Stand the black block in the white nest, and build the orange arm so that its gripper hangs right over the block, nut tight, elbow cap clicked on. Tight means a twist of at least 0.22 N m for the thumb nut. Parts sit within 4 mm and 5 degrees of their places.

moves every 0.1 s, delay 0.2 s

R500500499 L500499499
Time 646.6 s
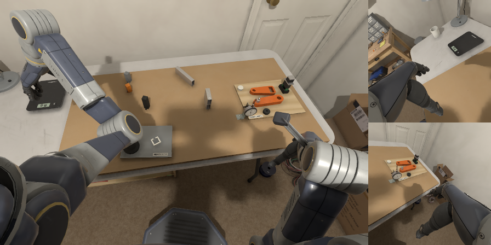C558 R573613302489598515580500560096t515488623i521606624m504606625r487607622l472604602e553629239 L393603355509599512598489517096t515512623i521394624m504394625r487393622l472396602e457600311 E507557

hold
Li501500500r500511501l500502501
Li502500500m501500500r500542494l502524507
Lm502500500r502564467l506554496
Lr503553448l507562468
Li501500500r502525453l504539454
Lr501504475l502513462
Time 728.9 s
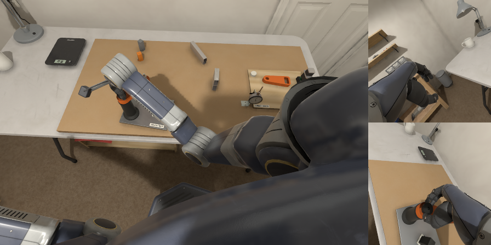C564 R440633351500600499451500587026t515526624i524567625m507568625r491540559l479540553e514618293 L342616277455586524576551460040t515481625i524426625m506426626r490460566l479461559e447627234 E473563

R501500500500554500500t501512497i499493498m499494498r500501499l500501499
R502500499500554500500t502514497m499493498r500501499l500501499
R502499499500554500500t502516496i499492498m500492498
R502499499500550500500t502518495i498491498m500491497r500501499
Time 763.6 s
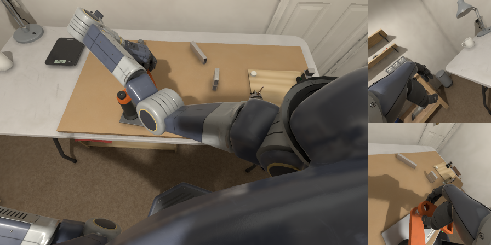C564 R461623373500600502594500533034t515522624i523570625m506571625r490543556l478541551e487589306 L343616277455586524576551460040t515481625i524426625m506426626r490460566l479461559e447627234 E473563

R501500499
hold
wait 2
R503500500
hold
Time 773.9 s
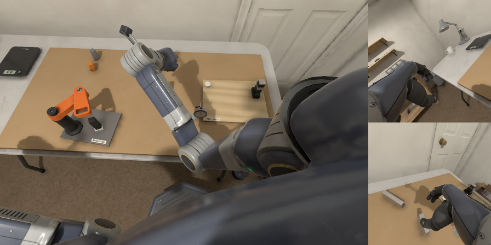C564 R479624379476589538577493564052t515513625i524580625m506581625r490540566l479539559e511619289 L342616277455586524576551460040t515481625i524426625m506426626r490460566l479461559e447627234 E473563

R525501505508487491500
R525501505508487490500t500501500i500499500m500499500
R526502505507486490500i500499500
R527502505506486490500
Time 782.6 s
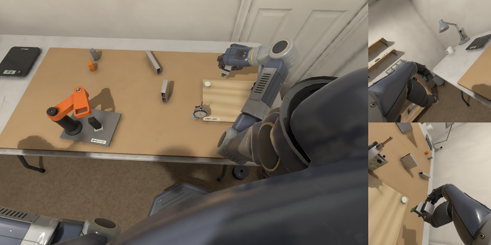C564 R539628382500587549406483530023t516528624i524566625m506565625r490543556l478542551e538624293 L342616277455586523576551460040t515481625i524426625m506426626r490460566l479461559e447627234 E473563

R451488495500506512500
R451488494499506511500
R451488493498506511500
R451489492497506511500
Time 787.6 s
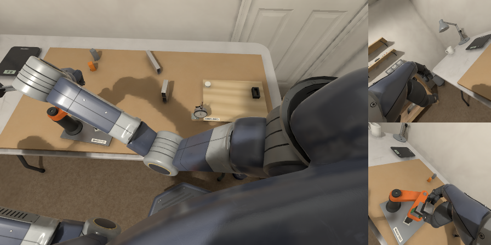C564 R410613333485599500466495594023t515528624i524566625m506565625r490543556l478542551e490605284 L343616277455586524576551460040t515481625i524426625m506426626r490460566l479461559e447627234 E473563

R499499499502500496500
R497499498502500494500
R496500497502501494500
R496500497502501494500
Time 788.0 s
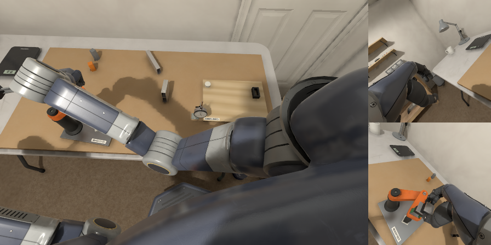C564 R410613334489599501466495594023t515528624i524566625m506565625r490543556l478542551e489604284 L343616277455586524576551460040t515481625i524426625m506426626r490460566l479461559e447627234 E473563

R496500497503500494500
R497501498502500495500
R499503499
R501504500
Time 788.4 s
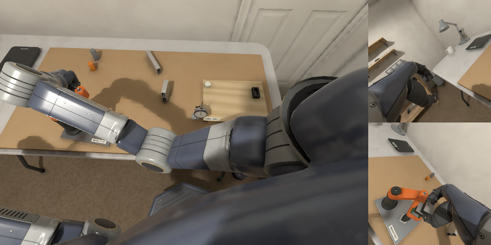C564 R408614333499600505466495594023t515528624i524566625m506565625r490543556l478542551e486600284 L343616277455586524576551460040t515481625i524426625m506426626r490460566l479461559e447627234 E473563

R501505500
R501504499
R501504499
R501505499
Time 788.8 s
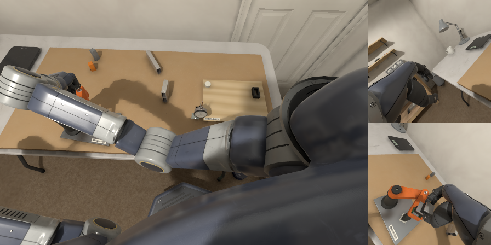C564 R408616333500600505467495594023t515528624i524566625m506565625r490543556l478542551e485600284 L343616277455586524576551460040t515481625i524426625m506426626r490460566l479461559e447627234 E473563

R501505500
R501504500
R502504500
R502504499m499489495
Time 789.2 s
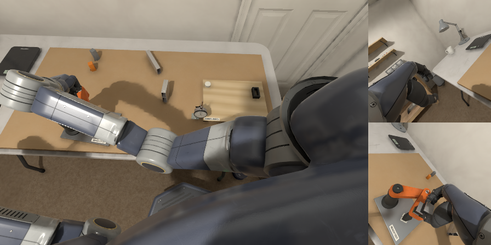C564 R408619333500600505467495594023t515528624i524566625m506565625r490543556l478542551e486600284 L343616277455586524576551460040t515481625i524426625m506426626r490460566l479461559e447627234 E473563

hold
hold
R501499500
R501501501
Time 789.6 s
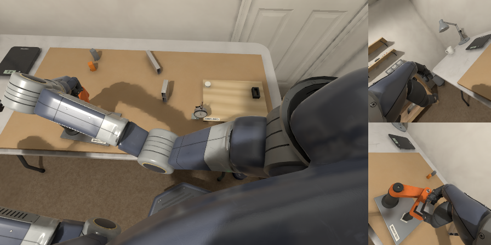C564 R408621333500600505467495594023t515527624i524565625m506565625r490543556l478542551e487601284 L343616277455586524576551460040t515481625i524426625m506426626r490460566l479461559e447627234 E473563

R501502500
R502503499
R502503499
R501504500
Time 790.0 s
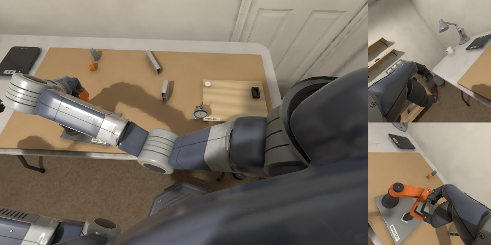C564 R407622333500600505467495594023t515527624i524565625m506565625r490543556l478542551e487601284 L343616277455586524576551460040t515481625i524426625m506426626r490460566l479461559e447627234 E473563

R501505500
R501505500
R501504500
R502504500
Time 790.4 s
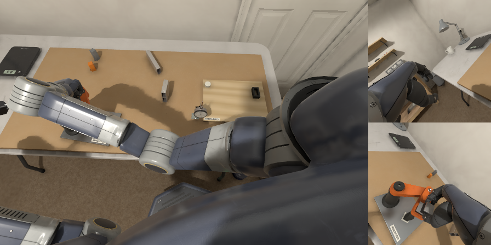C564 R407624333500600505466495594023t515527624i524565625m506565625r490543556l478542551e487602284 L343616277455586524576551460040t515481625i524426625m506426626r490460566l479461559e447627234 E473563

R502504499
R501504499
R501504500
R501504500
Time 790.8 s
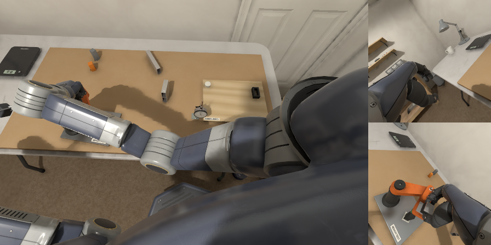C564 R407626333500600505467495594023t515527624i524565625m506565625r490543556l478542551e488603284 L343616277455586524576551460040t515481625i524426625m506426626r490460566l479461559e447627234 E473563

R502503500
R502502500
R501501500
R501502499
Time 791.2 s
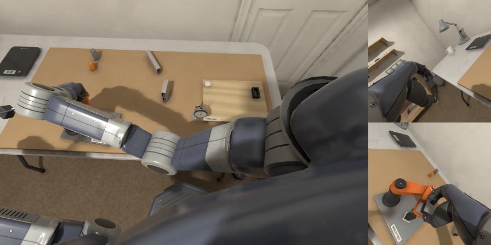C564 R407628333500600505467495594023t515527624i524565625m506565625r490543556l478542551e488603284 L343616277455586524576551460040t515481625i524426625m506426626r490460566l479461559e447627234 E473563

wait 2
R501501500t501514497i499494499m500492497
R501500500t500505499i500498500m500497499
Rt500499500i500501500m500501500
Rt500498500i500503500m500502500
Rt500497500i500504500m500504500
Rt500497500i500505500m500504500
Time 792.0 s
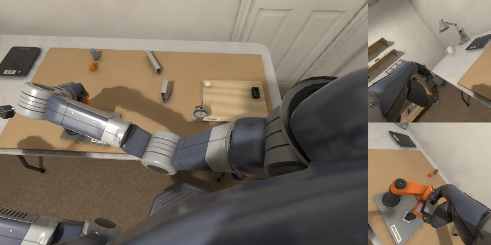C564 R407628333500600505467495594025t515525624i524566625m506566625r490543556l478542551e488603284 L342616278455586524576551460040t515481625i524426625m506426626r490460566l479461559e447627234 E473563

Rt500493500i500507500m500508500r500498504l500499502
R502499499t500495500r500499504l501498505
Rr500498507l500499504
R501498499
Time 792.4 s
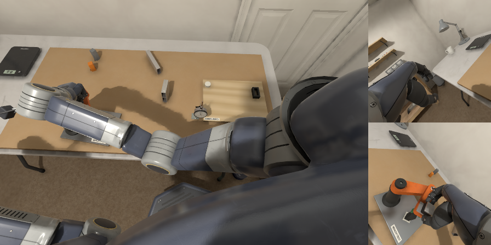C564 R407629333500600505467495594039t515519624i524574625m506573625r490541559l478540553e489603284 L343616277455586524576551460040t515481625i524426625m506426626r490460566l479461559e447627234 E473563

R501490499r500500503l500500502
R502482500501500501500r500500502
R508478503502499504500r500500502
R514479507503498507500t500499500i500501500m501501500l500500502
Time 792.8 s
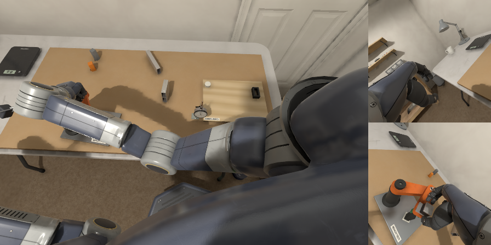C564 R407626333500600505467495594041t515519624i524575625m506575625r490541563l478540556e488603284 L343616277455586524576551460040t515481625i524426625m506426626r490460566l479461559e447627234 E473563

R522485511505497511500r500500502
R528490514507497514500
R531494515509496515500
R531496515510496515500i500501500l501499501
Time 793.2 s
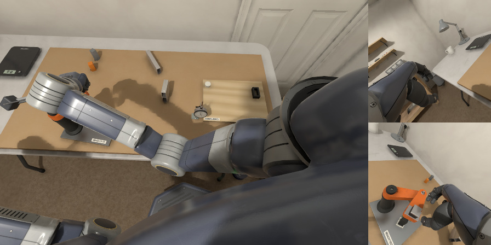C564 R414618337486598511465485592042t515518624i524576625m507576625r490541566l478540559e494608284 L343616277455586524576551460040t515481625i524426625m506426626r490460566l479461559e447627234 E473563

R534497517511496514500
R538498519512496512500t500499500i500501500m500501500
R544499521512496507500
R547500524510495502500i500501500
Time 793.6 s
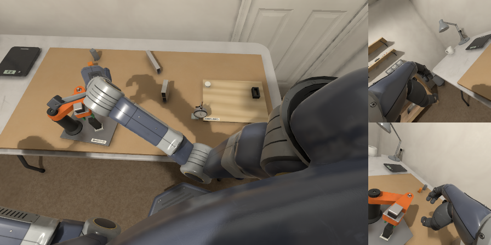C564 R427616345465590524464463586043t515518624i524576625m507576625r490541566l479539560e512621282 L342616277455586524576551460040t515481625i524426625m506426626r490460566l479461559e447627234 E473563

R548501525508496498500t500499500m500501500
R548502525507496495500t500499500i500501500
R547503524507496493500
R547504523506496492500t500498500i500501500m500501500
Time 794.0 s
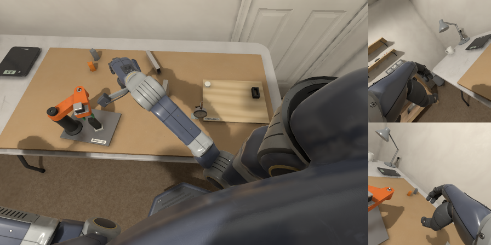C564 R446616356461585534460451577045t515517624i524577625m507577625r490541566l479539560e529626277 L342616277455586524576551460040t515481625i524426625m506426626r490460566l479461559e447627234 E473563

R548506522506496492500t500499500
R548508522506496492500t500499500i500501500m500501500
R548509522506496492500
R547510521505496491500t500499500i500501500m499501500
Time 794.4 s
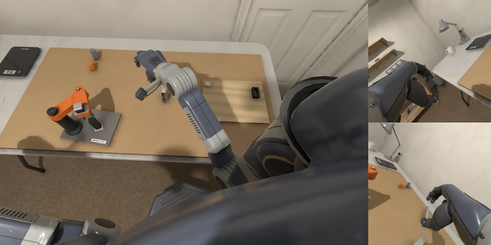C564 R470619368470586541448449568047t515515624i524578625m507578625r490541566l479539560e537627274 L342616277455586524576551460040t515481625i524426625m506426626r490460566l479461559e447627234 E473563

R547512520505496491500
R547513520504496491500
R547515520504496491500
R547517519504496491500
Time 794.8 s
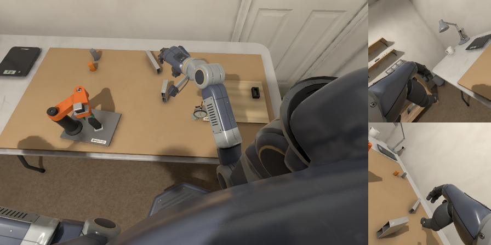C564 R488624376477586545439451562049t515515624i524579625m506579625r490541566l479539560e538627273 L342616277455586524576551460040t515481625i524426625m506426626r490460566l479461559e447627234 E473563

R546520517503496491500
R544522517500496490500
R540524516495495490500
R536525515489495491500e490493535
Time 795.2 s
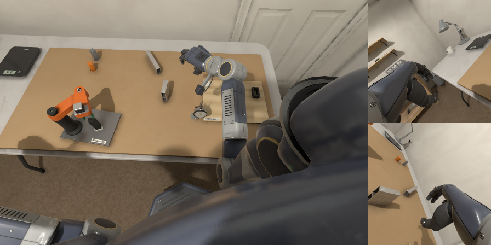C564 R509632385486587548429457556049t515515624i524579625m506579625r490541566l479539560e537627276 L342616277455586524576551460040t515481625i524426625m506426626r490460566l479461559e447627234 E473563

R529525513485496492500
R522524510484497493500
R518523508483497494500
R514524507483496496500
